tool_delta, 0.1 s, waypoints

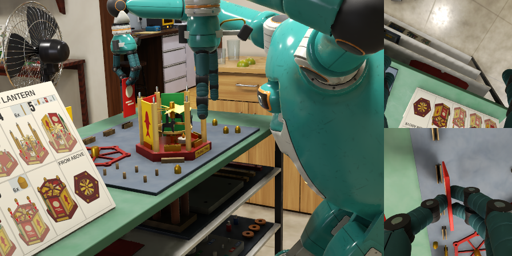R -218 278 1675, 6 100 -3, 87 -6 -49, 0, tips 0 -7 146, 12 8 147, -12 9 146. L 17 191 903, 0 100 -1, -9 -1 -100, 126, tips 0 75 145, 12 -74 147, -12 -74 147. Base. Camera 445, -1 26 97, 100 4 0

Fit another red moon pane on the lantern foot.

R509540477500499499500t500512494i500490496m500492497 L500500499 B500500500
